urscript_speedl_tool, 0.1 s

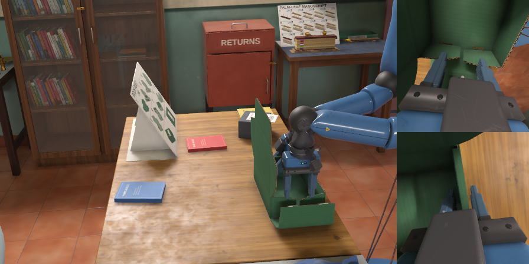R 220 762 1374, -53 84 9, -9 -16 98, 30. L 259 705 1136, 0 100 0, 100 0 4, 59. Base. Camera 788, -2 41 91, 100 4 0

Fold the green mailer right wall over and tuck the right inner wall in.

speedl(in_tool([0.017, 0.001, -0.029, 0.23, 0.00, 0.20]), a=5) # right
rq_move(173) # right
speedl(in_tool([0.000, 0.000, 0.000, 0.00, 0.00, 0.00]), a=5) # left
rq_move(93) # left
set_base([0.000, 0.000, 0.00])
